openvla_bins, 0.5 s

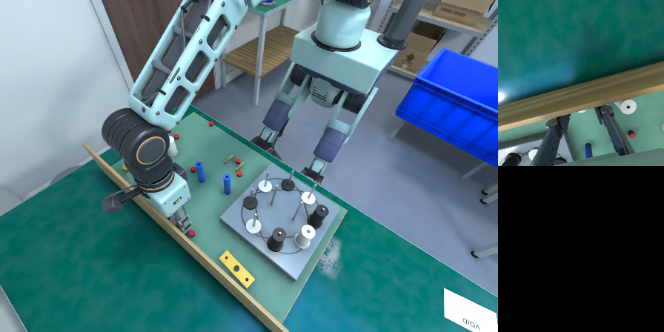R -174 128 545, -6 59 80, -78 -53 34, 44. Base. Camera 589, 6 -59 -80

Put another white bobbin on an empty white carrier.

128 132 134 128 128 128 82 128 128 128
